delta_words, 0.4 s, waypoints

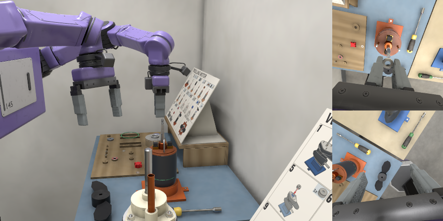R -163 200 686, 13 98 -12, -66 0 -75, 94. L -20 246 887, 0 100 0, 14 0 -99, 23. Base. Camera 535, 0 26 97, 100 0 0

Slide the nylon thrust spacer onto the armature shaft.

R right 0 L right 9 down 21 away 1 tipaway 0 close 7 B500500500
